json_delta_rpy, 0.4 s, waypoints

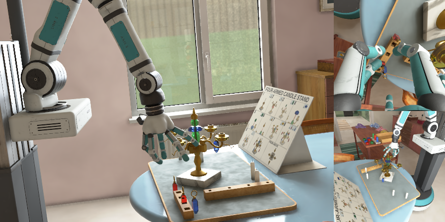R 426 -51 162, 10 3 -99, 95 -31 8, 158, tips 0 -26 146, 23 -8 147, 69 95 129, -69 95 129, -23 -7 147. Base. Camera 434 -1369 543, 1 99 -17, 100 -3 -9

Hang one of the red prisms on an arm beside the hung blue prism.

{"arm": {"position": {"x": 46.0, "y": -98.8, "z": -48.4}, "rotation": {"roll": -3.4, "pitch": 0.1, "yaw": 24.6}, "index": {"index_x": 0.1, "index_y": -0.1, "index_z": 0.0}, "middle": {"middle_x": -0.6, "middle_y": -0.9, "middle_z": 0.6}, "ring": {"ring_x": 0.4, "ring_y": -0.7, "ring_z": 0.5}, "little": {"little_x": -0.7, "little_y": -0.4, "little_z": 0.8}}, "base": {"forward": 0.0, "left": -0.2, "turn_left": 0.0}}
